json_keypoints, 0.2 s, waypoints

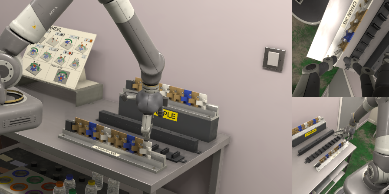R 541 -174 131, 14 11 -98, 77 62 18, 18, tips 0 -22 176, 30 125 157, 0 20 178, -30 125 157. Base. Camera -623 -1369 775, 66 69 -29, 74 -67 8
{"arm": {"points": [525.1, -187.5, 249.5, 526.8, -185.6, 128.0, 556.1, -162.1, 134.8], "thumb": [0.0, -21.8, 175.7], "index": [30.3, 125.0, 156.7], "middle": [0.0, 19.7, 178.1], "ring": [-30.3, 124.5, 156.8]}, "base": [0.0, 0.0, 0.000]}

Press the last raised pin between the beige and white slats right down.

{"arm": {"points": [527.1, -179.8, 248.1, 528.1, -179.6, 126.6, 563.5, -165.3, 133.1], "thumb": [0.0, -22.2, 175.7], "index": [30.3, 125.3, 156.8], "middle": [0.0, 19.8, 178.0], "ring": [-30.3, 125.0, 156.4]}}
